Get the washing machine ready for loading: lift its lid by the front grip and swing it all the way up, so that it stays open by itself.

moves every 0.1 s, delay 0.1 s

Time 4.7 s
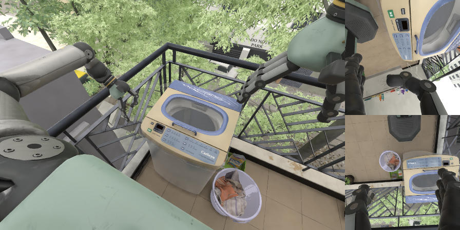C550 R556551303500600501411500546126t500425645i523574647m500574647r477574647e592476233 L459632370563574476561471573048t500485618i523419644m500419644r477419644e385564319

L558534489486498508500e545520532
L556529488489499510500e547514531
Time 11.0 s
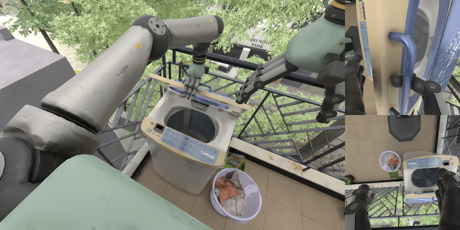C550 R555551303500600501411500546126t500425645i523574647m500574647r477574647e591476234 L528622400498600496547504588055t500492617i523419644m500419644r477419644e486538341

L499498498t500488488
L500497499501500499500t500502510i500521504m500521504r500521504
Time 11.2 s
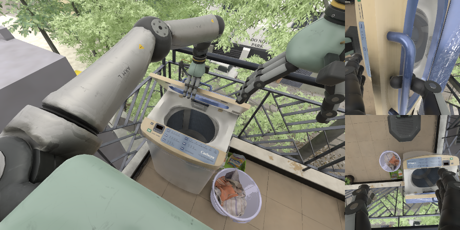C550 R555551303500600500411500546126t500425645i523574647m500574647r477574647e591476233 L528622400498600496547504588053t500489615i523419644m500419644r477419644e486538341

L505493508506500497500t500561532i500534503m500534503r500534503
L510489517511500494500t500590525i500526502m500526502r500526502
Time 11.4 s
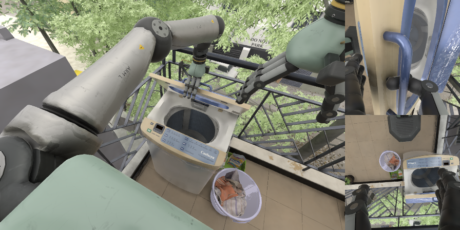C550 R555551303500600500411500546126t500425645i523574647m500574647r477574647e591476233 L528623400499600497547504588044t500485614i523423645m500423645r477423645e485538340

L511487519512500494500t500577516i500511500m500511500r500511500
L511490520511499495500t500541500i500502500m500502500r500502500
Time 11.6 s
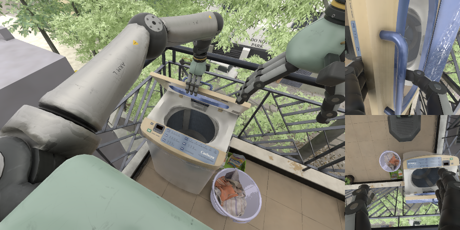C550 R555551303500600501411500546126t500425645i523574647m500574647r477574647e591476234 L530620404503600504547495588065t500524643i523442646m500442646r477442646e482535343

L512490522510499495500t500511499i500498501m500498501r500497501
L513490522509500495500t500498500i500499501m500499501
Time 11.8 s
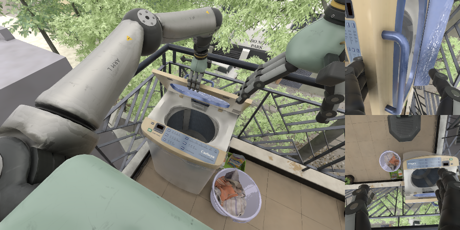C550 R555551304500600501411500546126t500425645i523574647m500574647r477574647e592476236 L533616409506599512546486588106t500565645i523441646m500441646r477441646e481534345

L512491520509500495500
L510491519510500495500i500504502m500504502
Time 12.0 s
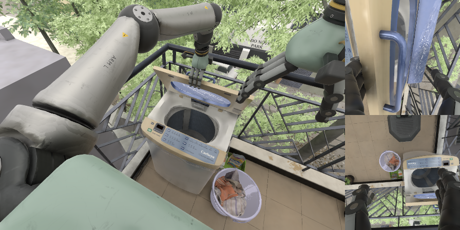C550 R555551304500600501411500546126t500425645i523574647m500574647r477574647e592476235 L535613413510598518545479587110t500564645i523436645m500436645r477435645e479533344

L509490517511500494500i500505502m500505502r500506502
L509489518511500494500i500505502m500505502r500506502
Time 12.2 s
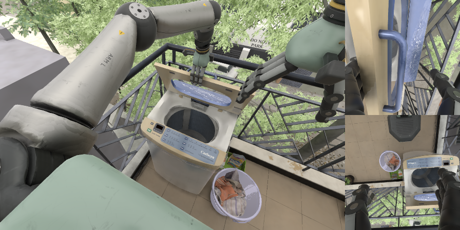C550 R555551304500600500411500546126t500425645i523574647m500574647r477574647e591476234 L536611416513596524545472585109t500563645i523436646m500436646r477436646e476531344

L511486521513500493500i500505502m500505502r500506502
L513483525516500491500i500505501m500505501e486495503
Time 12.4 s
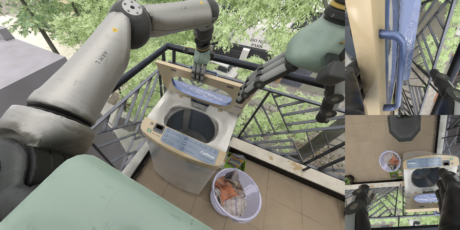C550 R555551304500600501411500546126t500425645i523574647m500574647r477574647e591476234 L539608420517593532543464583108t500563645i523437646m500437646r477437646e474531345

L514483526517500491500i500507501m500507501r500507501e486498503
L514485527518500491500i500507501m500507501r500507501e489503504
